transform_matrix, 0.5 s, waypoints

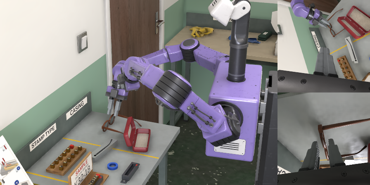R 625 -262 62, 13 39 -91, -99 12 -10, 24. L 477 0 334, 42 -64 -64, -35 53 -77, 0. Base. Camera -28 1593 1074, 25 -87 -42, -96 -27 -1
right matrix: -0.069 -0.989 0.134 0.625 -0.915 0.117 0.386 -0.262 -0.397 -0.095 -0.913 0.062; gripper: 0.024
left matrix: -0.834 -0.355 0.423 0.477 -0.552 0.533 -0.641 0.000 0.002 -0.768 -0.640 0.334; gripper: 0.000
base: 0.000 0.000 0.000

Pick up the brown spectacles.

right gripper: 0.006
